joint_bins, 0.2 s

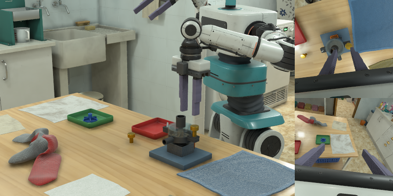R joints 99 124 -37 144 -63 74 19, 300 -361 395, 84 7 -54, 14 -98 10, 128. L joints 89 67 -74 97 -88 106 -135, 446 393 182, 0 0 -100, -26 96 0, 45. Torso joints 391. Base. Camera 1131 1721 668, -36 -89 -29, -93 38 -1

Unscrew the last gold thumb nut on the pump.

128 128 128 128 128 128 128 255 124 137 129 131 127 123 96 89 128 128 128 128
